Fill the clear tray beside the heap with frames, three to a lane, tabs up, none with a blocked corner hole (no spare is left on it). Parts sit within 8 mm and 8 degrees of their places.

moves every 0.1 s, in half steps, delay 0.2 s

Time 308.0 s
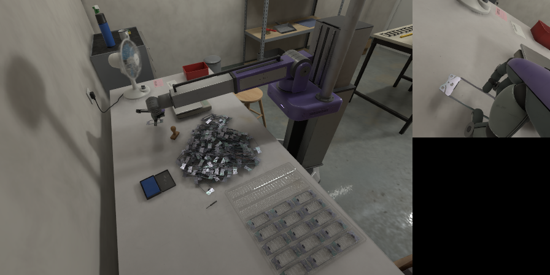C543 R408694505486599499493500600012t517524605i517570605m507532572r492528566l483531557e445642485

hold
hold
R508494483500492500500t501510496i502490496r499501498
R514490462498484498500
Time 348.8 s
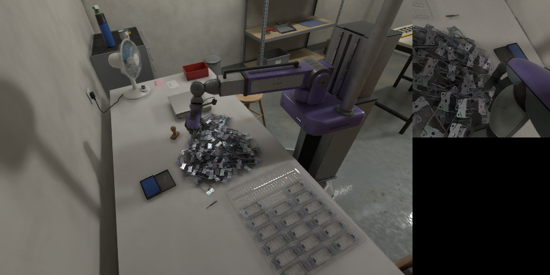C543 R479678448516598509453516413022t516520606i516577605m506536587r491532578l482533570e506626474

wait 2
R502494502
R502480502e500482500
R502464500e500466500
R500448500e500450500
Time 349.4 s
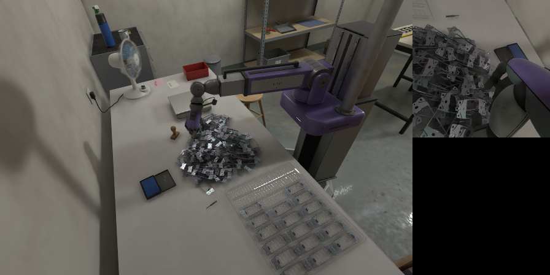C543 R479678448516598509453516413022t516520606i516577605m506536587r491532578l482533570e506625473

R500440500e500444500
R500448502e500450500
R502454502e500456500
R502456502e500456500
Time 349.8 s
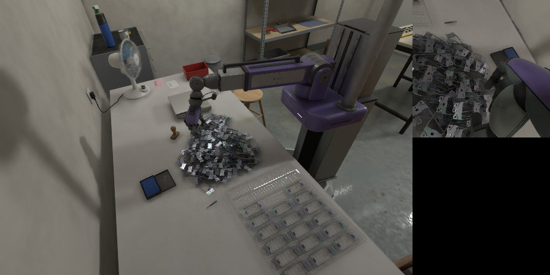C543 R479668448516598509453516413022t516520606i516577605m506536587r491532578l482533570e506615473

R502450502e500452500
R502452502e500452500
R502450500e500452500
R500454500e498454498
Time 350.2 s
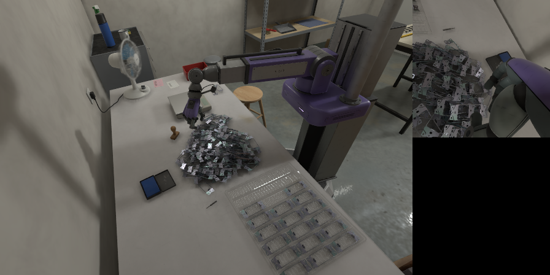C543 R479660448516598509453516413022t516520606i516577605m506536587r491532578l482533570e506606473

R500466500e500466500
R502482502
R502494502
hold
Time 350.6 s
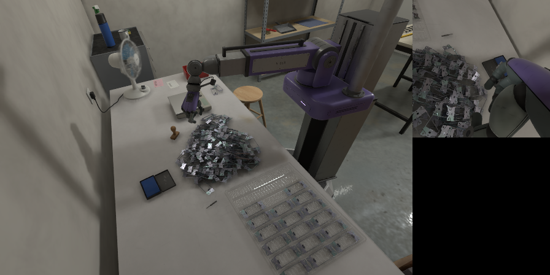C543 R479652448516598509453516413022t516520606i516577605m506536587r491532578l482533570e506599473

hold
hold
R504502503501508494500
R507506504502520488500
R512514502505538478500
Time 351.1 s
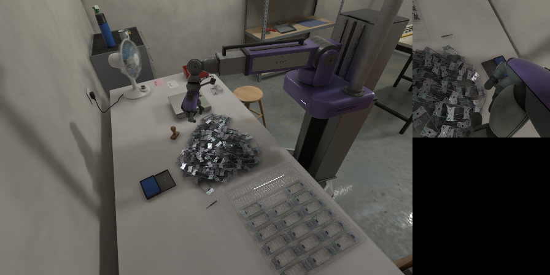C543 R479652448516598509453516413022t516520606i516577605m506536587r491532578l482533570e506600473

R513518505508552471500
R515524505511564466500
R515526505511570466500
R513526505513572468500
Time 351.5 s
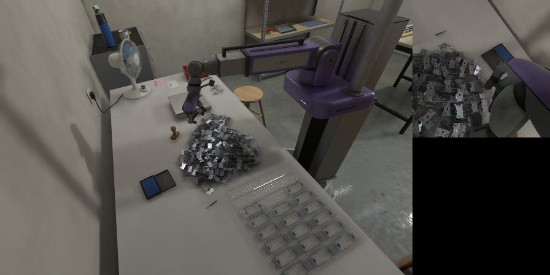C543 R482655448534594506435528429022t516520606i516577605m506536587r491532578l482533570e505602472

R511526506514574470500
R509526508516574473500
R506526509516576475500
R502524511517576477500
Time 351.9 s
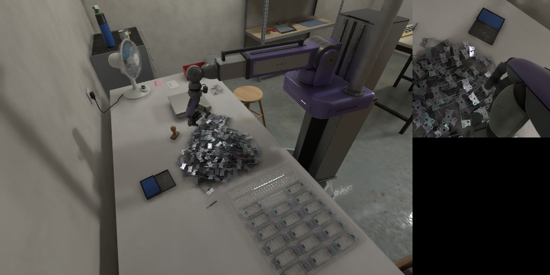C543 R484659448551586495419546464022t516520606i516577605m506536587r491532578l482533570e505604470

R501524513518576481500
R499524512520576484500
R499524516521578486500
R496524518522578490500
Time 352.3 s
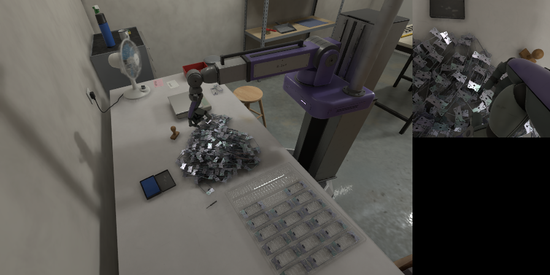C543 R485665450556578473423561517022t516520606i516577605m506536587r491532578l482533570e504609467

R496524520524576495500
R495522522523574497500
R494520521521568498500
R496516518516554499500
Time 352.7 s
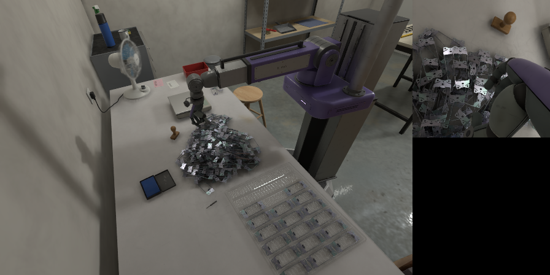C543 R484670452543580459447560560022t516520606i516577605m506536587r491532578l482533570e504612465

R498510512512538501500
R498504508508520500500
hold
R502498502
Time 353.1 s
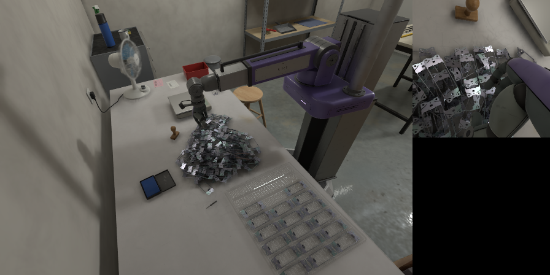C543 R483673455530584455470553579022t516520606i516577605m506536587r491532578l482533570e504614463

hold
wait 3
Rt500498503i499503505
Rt501491510i498512512
Rt501481514i499520513
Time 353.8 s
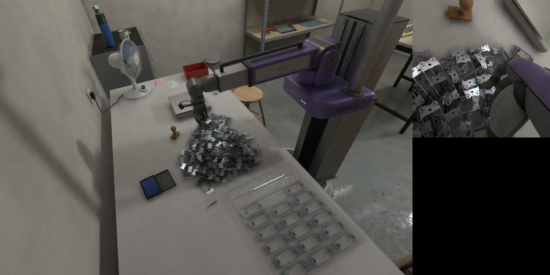C543 R483673455529585456472552581022t516520606i516577605m506536587r491532578l482533570e504614463

Rt499475512i501522507
Rt498480506i501514502
hold
Rt499495500
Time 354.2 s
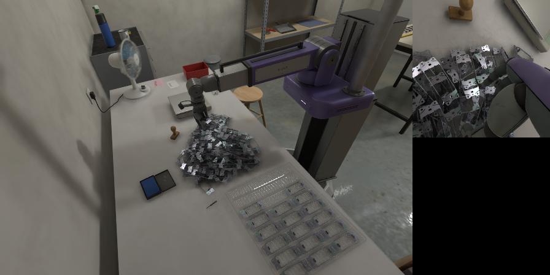C543 R483673455529585456472552581056t517498621i515600619m506536587r491532578l482533570e504614463

Rt500498500
R500498502t500503500i500499500
R496496501t500507500i500496501
R490494498502502500500t500510500i500493502
